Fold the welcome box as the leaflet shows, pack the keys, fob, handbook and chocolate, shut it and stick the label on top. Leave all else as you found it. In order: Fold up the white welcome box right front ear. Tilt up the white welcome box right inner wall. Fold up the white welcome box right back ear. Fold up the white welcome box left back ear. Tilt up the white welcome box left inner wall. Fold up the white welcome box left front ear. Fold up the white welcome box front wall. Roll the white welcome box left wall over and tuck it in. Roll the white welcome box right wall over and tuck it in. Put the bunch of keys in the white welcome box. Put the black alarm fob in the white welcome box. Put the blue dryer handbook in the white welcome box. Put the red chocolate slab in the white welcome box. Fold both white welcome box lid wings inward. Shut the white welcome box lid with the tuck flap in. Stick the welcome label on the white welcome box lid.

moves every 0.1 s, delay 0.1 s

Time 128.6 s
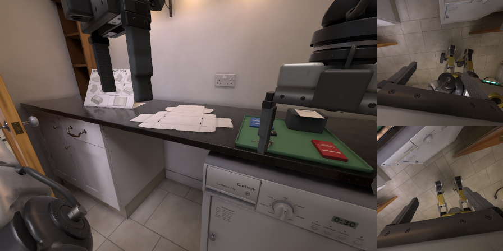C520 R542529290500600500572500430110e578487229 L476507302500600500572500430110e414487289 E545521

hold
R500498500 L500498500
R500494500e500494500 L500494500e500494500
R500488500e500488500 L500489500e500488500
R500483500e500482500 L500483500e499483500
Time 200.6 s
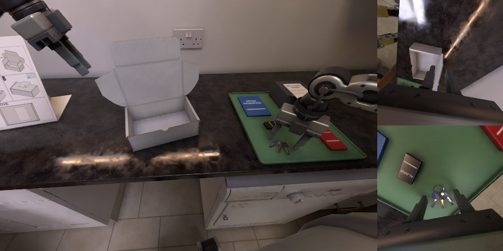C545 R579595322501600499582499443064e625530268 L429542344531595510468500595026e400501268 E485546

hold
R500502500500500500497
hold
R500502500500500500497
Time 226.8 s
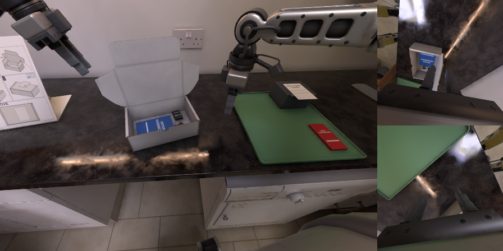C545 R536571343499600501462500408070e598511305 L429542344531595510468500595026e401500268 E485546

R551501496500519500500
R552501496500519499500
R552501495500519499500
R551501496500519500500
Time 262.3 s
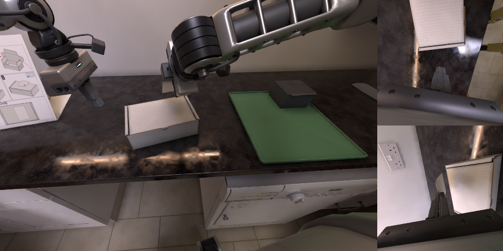C545 R490551347476564573520577439000e570497313 L435562332514599504499504400000e397501265 E485546

hold
R500499500
hold
R500502500 L502501502500501501500
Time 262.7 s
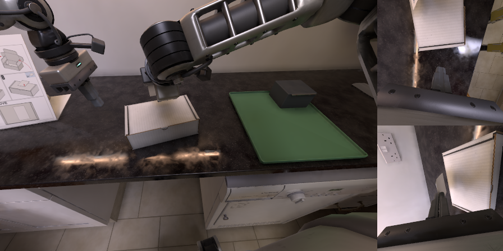C545 R479552343475564573520577439000e561497314 L435562332514599504499504400000e397501265 E485546

R502516499 L516502510500501502500
R505530497 L532503519499500503500
R506532491 L541503524499500503500
R506527486 L541503524499500504500
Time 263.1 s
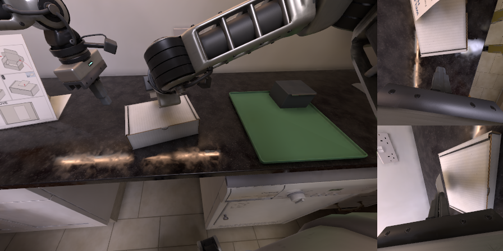C545 R480558343475564573520577439000e561500316 L441563336511599503498504400000e403501270 E485546

R504523485500500499500 L540503523500500504500
R503523488 L541504523500500503500
R503521493 L541508522499500503500
R502518497 L540513520499501504500
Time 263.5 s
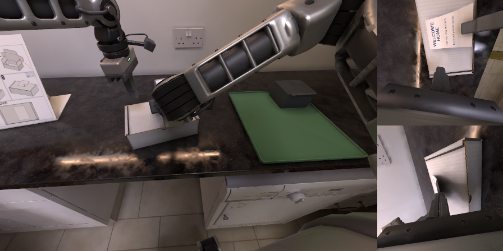C545 R482567338476564573521577439000e558505318 L457564345506600502498502400000e421503282 E485546

R500510499e498503502 L538520514499501504500
Re498498500 L533526509500500503500
L520529504500500502500
L507526502
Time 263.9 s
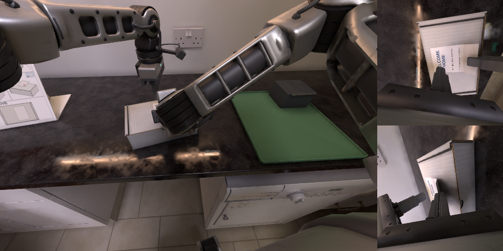C545 R482574336476564573521577439000e557507319 L475573352501600500497500400000e440511289 E485546

R500500500 L500516501
hold
hold
R499494502499500500522
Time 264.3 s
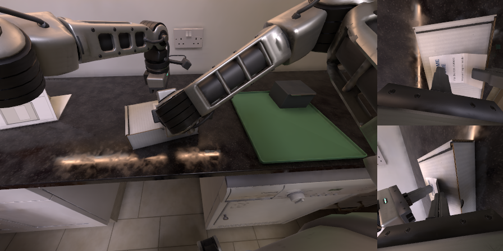C545 R482574337476564573521577440000e557508319 L477578353500600500497500400000e443514290 E485546

R500487502499500500530
R503483493
R508482482499499499504
R516479476496496494500
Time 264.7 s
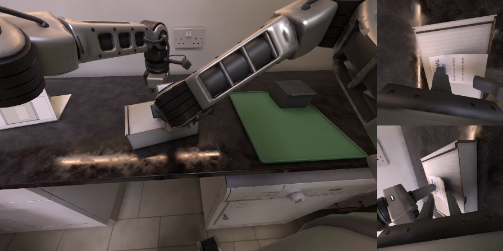C545 R482570337475564572520577439030e559505318 L477578353500600501497500400000e443514290 E485546

R527478476493493489505 L499506500
R537482485491491487500 L499499500
R545488497491490487504 L500491498500500500514
R549492507490490488500e561500476 L504489488
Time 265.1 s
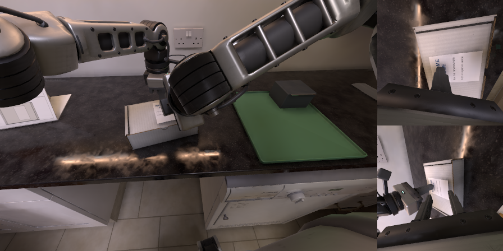C545 R493560326478573565536568436039e570497313 L477578353500600500497500400000e443514290 E485546

R549494510490489488504 L508492475500500500525
R548496512490489488500 L509496469
R549496513490489489504 L509499471
R549496513490488489500 L506505482
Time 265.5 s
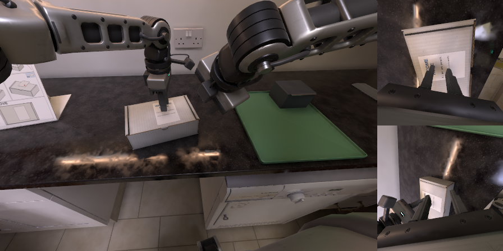C545 R514558330483585550556550435047e595500303 L480575344499600501497501400028e437507288 E485546

R549496512490488490505 L502512493
R548496512490487490500 L500517500
R548495513490487491504e519512481 L500516501
R549495513489487491500e514509485 L500512500
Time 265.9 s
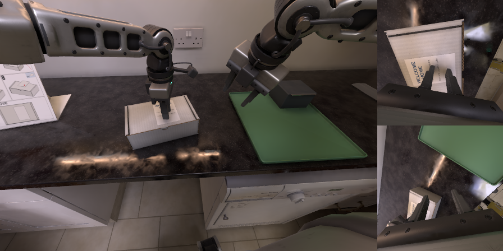C545 R535556335488593534573532440056e609509293 L481579340500600500497500400027e434507287 E485546

R546496513490488492500e510508489
R528498509493492495500
R510500504 L500508500
R500501502 L498490499498502500500
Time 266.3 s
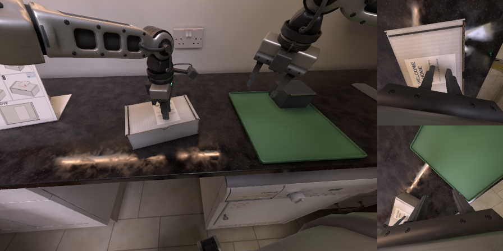C545 R552554340493598520585517449060e614512288 L481579340499600502497502400028e434507288 E485546

L494469498498503500503
L484455495499504499500e487475488
L473458490500504499507
L461470488500504500500
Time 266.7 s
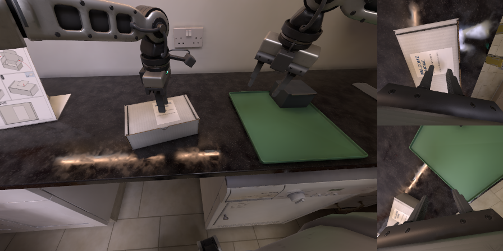C546 R553554340493598519585516450060e614512287 L479570339500600500494500400031e432501284 E485546

L455480486499504500507
L452486484499504500500
L451488483500504501508
L451490484500504501500
